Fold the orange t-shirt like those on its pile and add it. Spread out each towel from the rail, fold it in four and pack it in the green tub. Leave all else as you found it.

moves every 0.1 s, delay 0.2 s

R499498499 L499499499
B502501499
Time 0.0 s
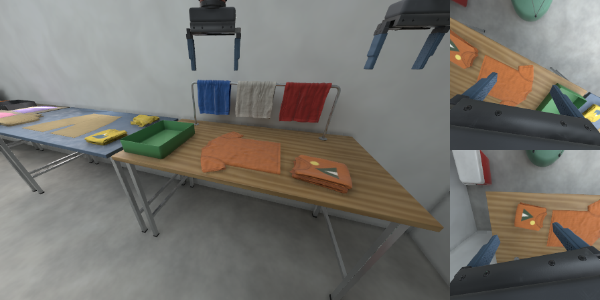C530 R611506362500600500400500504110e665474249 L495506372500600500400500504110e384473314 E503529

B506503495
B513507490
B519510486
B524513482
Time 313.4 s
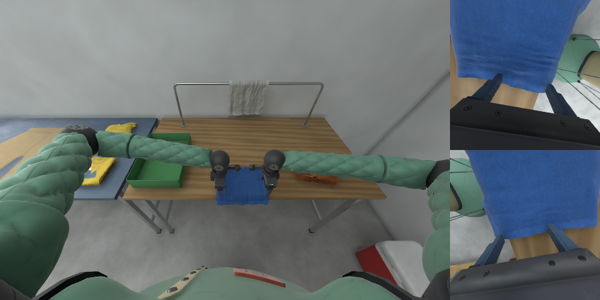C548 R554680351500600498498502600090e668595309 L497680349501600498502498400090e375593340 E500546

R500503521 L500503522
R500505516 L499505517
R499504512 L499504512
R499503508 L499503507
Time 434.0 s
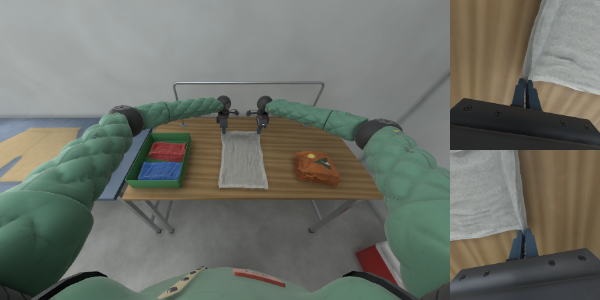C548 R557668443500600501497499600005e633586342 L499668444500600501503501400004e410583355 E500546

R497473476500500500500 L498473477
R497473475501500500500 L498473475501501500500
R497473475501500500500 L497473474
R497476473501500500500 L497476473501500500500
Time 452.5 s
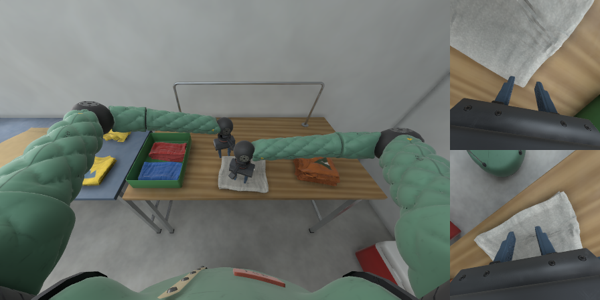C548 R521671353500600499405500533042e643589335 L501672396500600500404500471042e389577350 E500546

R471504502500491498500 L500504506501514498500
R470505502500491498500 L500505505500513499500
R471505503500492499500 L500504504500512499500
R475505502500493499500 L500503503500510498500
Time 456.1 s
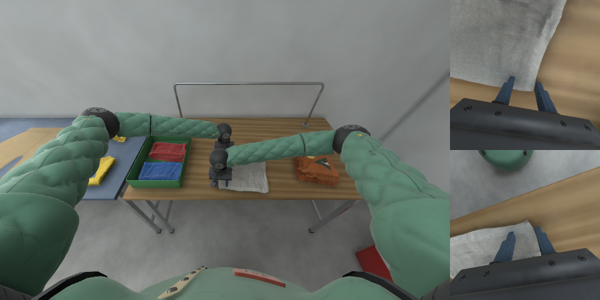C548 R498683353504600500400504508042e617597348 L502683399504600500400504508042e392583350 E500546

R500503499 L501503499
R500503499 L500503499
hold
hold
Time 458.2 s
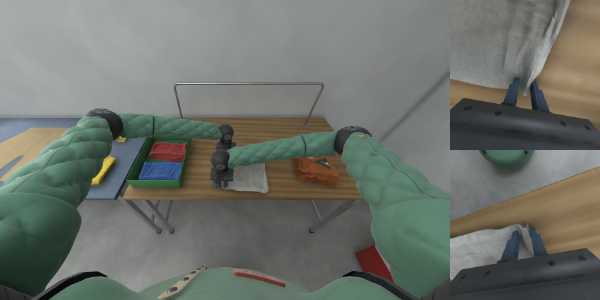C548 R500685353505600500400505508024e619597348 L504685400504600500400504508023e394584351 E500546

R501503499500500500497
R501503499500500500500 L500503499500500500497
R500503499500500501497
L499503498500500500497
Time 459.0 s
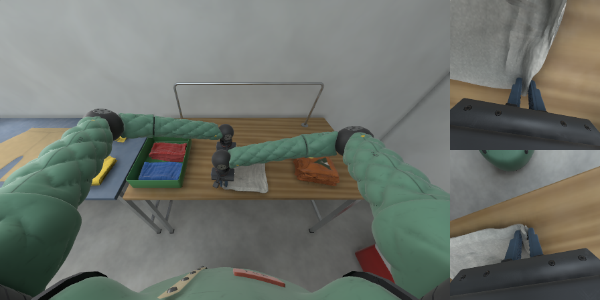C548 R501685353504600500400504508015e619597348 L505685400505600500400505508015e394584351 E500546

R500502498 L500503498
R501503499500500500496 L501503498500500500497
R502502499 L501503498
R502502498500500500496 L501502498499499500497
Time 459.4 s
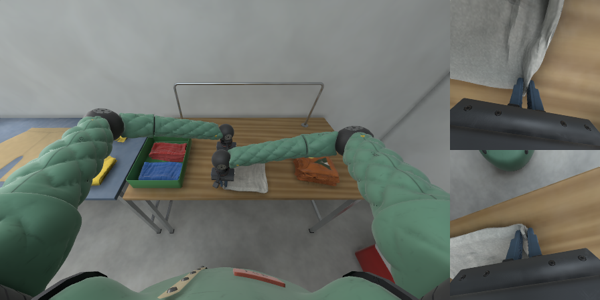C548 R501685353504600500400504508012e620597348 L505685400504600500400504508010e395584351 E500546

hold
R501502499 L500503498500500501497
hold
L500502497
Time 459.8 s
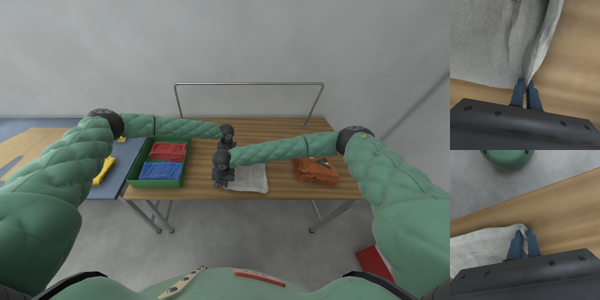C548 R502685353504600500400504508011e620597347 L506684400505600500400505508008e395584351 E500546

hold
L500502498
hold
hold
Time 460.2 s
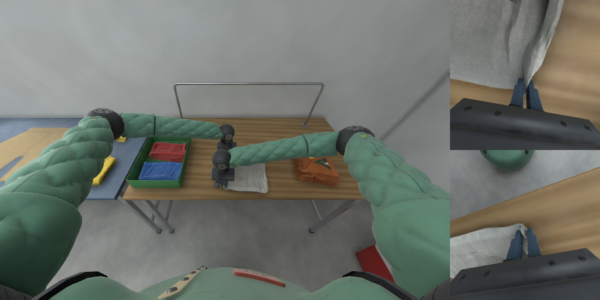C548 R502685353504600500400504508011e620597347 L506684400504600500400504508008e395584351 E500546

R502499498500500501500 L501500498
R503497498500500502500 L502497498500500501500
R505493498500501502497 L504493498500500503500
R506489498501501502500 L506489498500500503500
R507486498501500502497 L507485498500500502500
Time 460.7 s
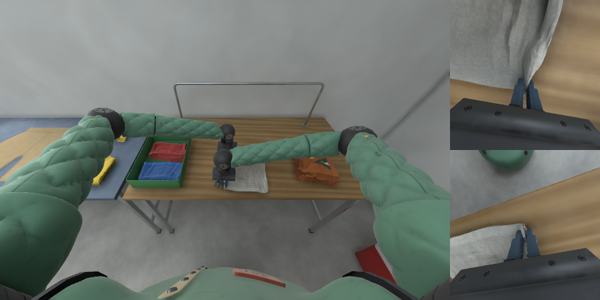C548 R502683353503600500400503508009e622596346 L506684399503600500400503508008e396583351 E500546

R508484498 L507483498
R510482498500500501500 L510482498
R512481497 L512481498500500501500
R513480498 L513480498
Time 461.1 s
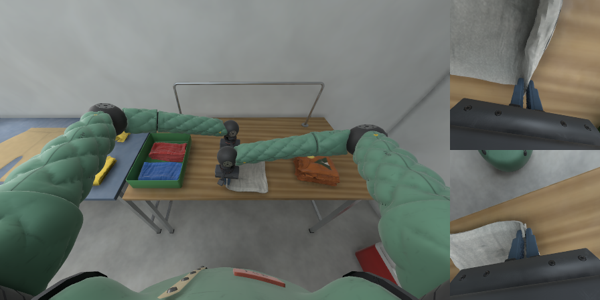C548 R506677352500600501400500508007e627593345 L509678399500600500400500508008e398580353 E500546

R514481499500500500500 L514480497501500501500
R515481497500500501500 L515482497501499502500
R517482497500500502500 L516482497500499502500
R518484497500500503500 L519483498500500503500
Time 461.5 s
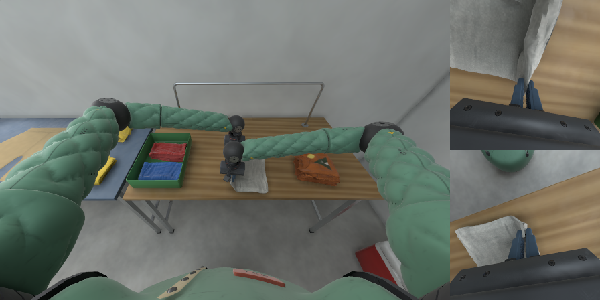C548 R512669352499600501400499508007e633588342 L515670398499600501400499508008e402576355 E500546

R519486498500500503500 L519485498500500504500
R520488497500500503500 L520488497500500504500
R521491497500500504500 L521491497501500504500
R522497497501500505500 L523497497501500505500
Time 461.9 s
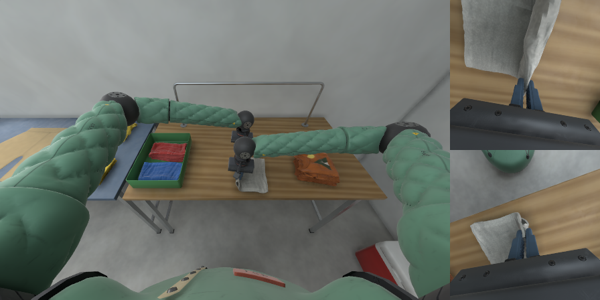C548 R520663351494600501400494508007e644584336 L523663398494600500400494508007e410573358 E500546

R523503497501500506500 L522501497501500506500
R521506497500500506500 L521505497501500506500
R519508497501500506500 L519508498501500506500
R517511497501500506500e519501478 L517511498501500506500
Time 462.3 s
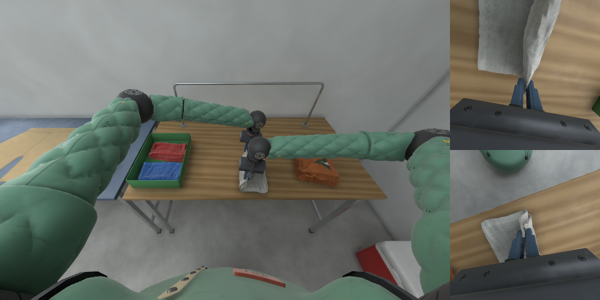C548 R530663351486599501401486508007e656583326 L533663397487599501401487508007e423571361 E500546

R516513498501500506500 L516513497501500506500
R515513499501500506500 L515513497501500506500
R513513498500500505500 L513513498501500505500
R511513497500500504500 L511512498501500504500
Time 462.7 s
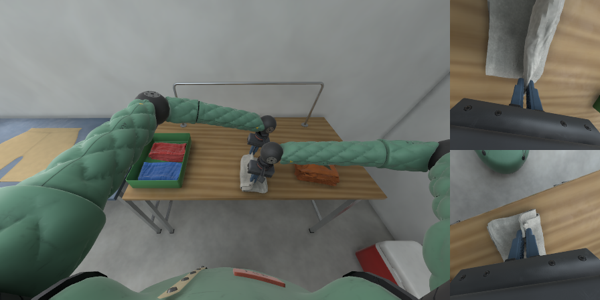C548 R537668350478597502403477507007e665583316 L541669397478597502403478507007e436573362 E500546

R510511498501500504500 L510511498501500504500
R508510498501500504500 L509510498501500504500
R508510498500500504500 L508509498500500504500
R507509499500500503500 L506508499500500503500
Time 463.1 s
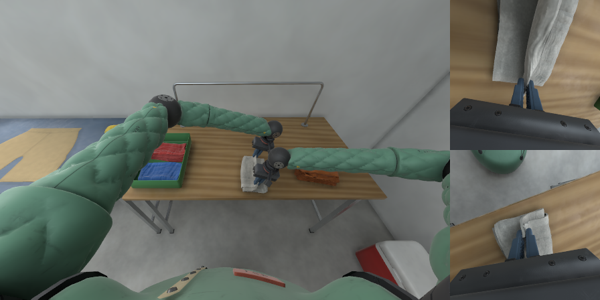C548 R543674350471596503404471507007e671585308 L546674396471596503404471507007e446576362 E500546

R506508499501501503500 L506507498501501502500
R504506498 L505506498501501502500
R503504498500500502500 L504505498500500502500
R502503499 L501503499
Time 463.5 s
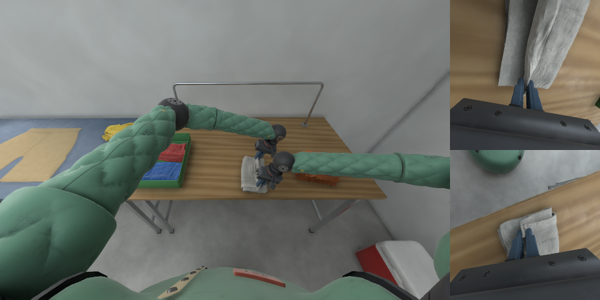C548 R546679350467594503406467508007e674586303 L549678396467595503406467508007e453579361 E500546

R501502499500500501500 L500501500
L500500499
R499499499
hold
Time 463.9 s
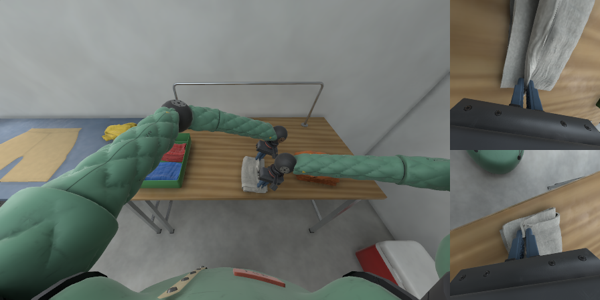C548 R547680350466594503406466507007e675587301 L550680396466594502406466507007e456580361 E500546

hold
hold
hold
R498499499
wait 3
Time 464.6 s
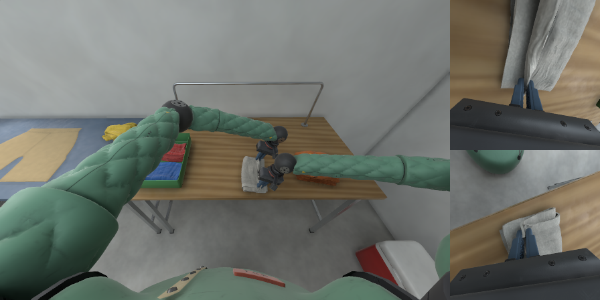C548 R547680350466594503406465507007e675587302 L551680396466594503406466507007e456580361 E500546

R499498499500500500522 L499499499500500500521
hold
hold
L499498499
R500497499 L500496499
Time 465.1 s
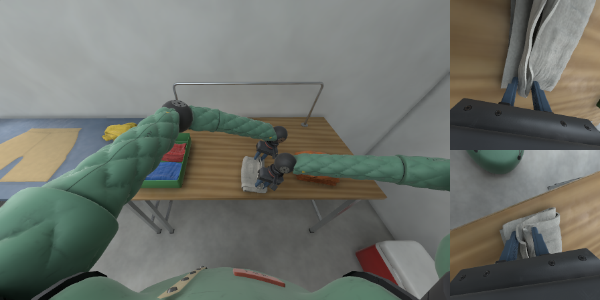C548 R547680350466594503406466507029e675587302 L551680396466594502406466507028e456580361 E500546

R501495498500500498500 L502493499500500499500
R503491498500500497500 L503490498500500498500
R503487498500500497500 L503487498500500497500
R504483499499500495500 L504483498500500495500
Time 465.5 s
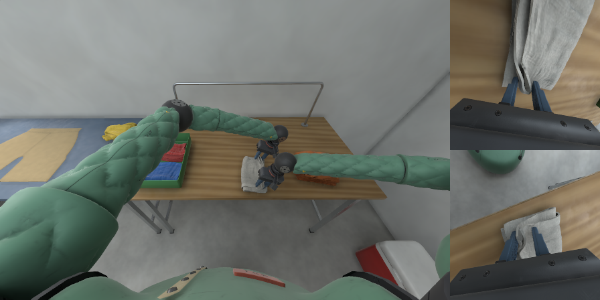C548 R547679350467594503406467507029e675586301 L551679396467594502406467507028e456580361 E500546

R503480499499500492500 L503481499500500493500
R501481499499500491500 L501481499499500491500
R500485499499500490500e491490518 L500484499499500490500
R496490499499500489500e485494524 L496488500499500489500
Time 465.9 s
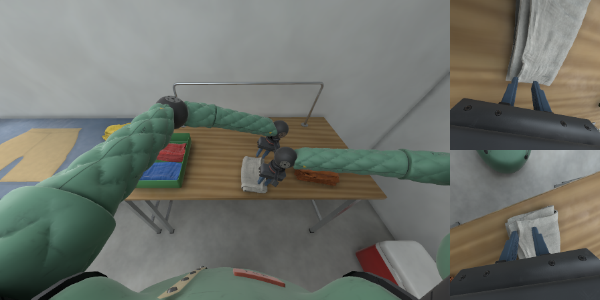C548 R549672350476597502403476508029e674583303 L553672396475597503403475508028e452577362 E500546

R489493500499500488500 L490494500499500488500
R483496500499500488500 L483497501499500488500
R479498501499500489500 L479498501499500490500
R480499501499500491500 L481498500499500492500
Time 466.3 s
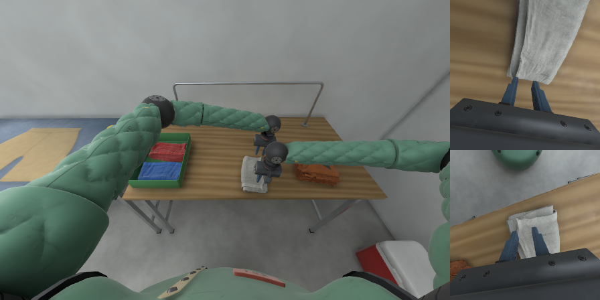C548 R546668350492600501401492508029e668580313 L551668396492600501401492508028e440577362 E500546

R484498500499500494500 L485499499499500494500
R491498499500500497500 L490499499499500496500
R496499499 L496498499
hold
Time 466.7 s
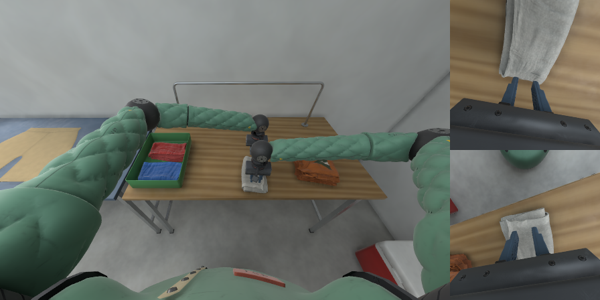C548 R540668350504600500400504508029e658582325 L544668396503600500400503508028e427579360 E500546

hold
hold
hold
hold
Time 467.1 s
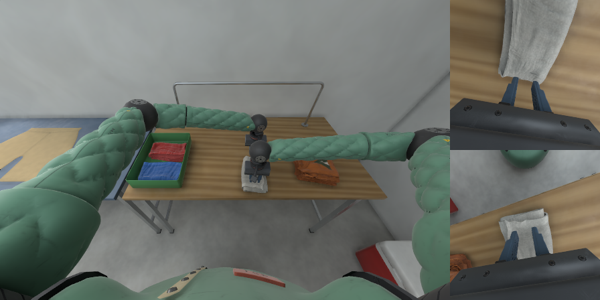C548 R539668350504600500400504508029e656582326 L543668397504600500400504508028e424580360 E500546

L498498499
hold
hold
hold
